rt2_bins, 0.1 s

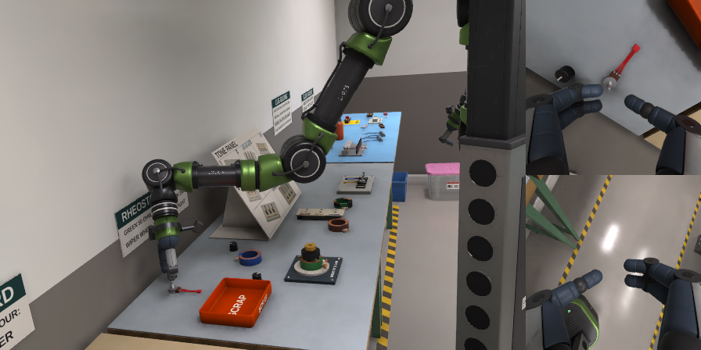R 341 -557 111, 30 -40 -87, -46 -86 23, 27, tips 0 -23 130, 12 21 131, -12 21 131. L 338 697 47, 6 4 -100, -94 35 -4, 27, tips 0 23 129, 12 -21 130, -12 -21 130. Base. Camera -637 1133 572, 77 -58 -28, -62 -78 -9

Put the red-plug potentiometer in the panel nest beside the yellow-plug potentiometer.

0 128 128 128 128 128 128 201 128 128 128 128 128 128 128 128 128 129 128 126 128 128 127 201 128 128 128 128 128 128 128 128 128 128 128 128
